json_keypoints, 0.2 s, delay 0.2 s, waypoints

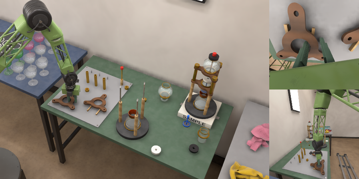R 690 83 10, -1 0 -100, 91 -42 -1, 35. Base. Camera 559 -1426 1556, 26 67 -69, 95 -32 4
{"arm": {"points": [690.8, 83.1, 130.2, 665.2, 94.8, 10.4, 715.0, 71.8, 10.0]}, "base": [0.0, 0.0, 0.000]}

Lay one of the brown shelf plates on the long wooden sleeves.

{"arm": {"points": [690.3, 84.1, 130.4, 674.3, 90.6, 10.3, 706.0, 76.0, 10.4]}}
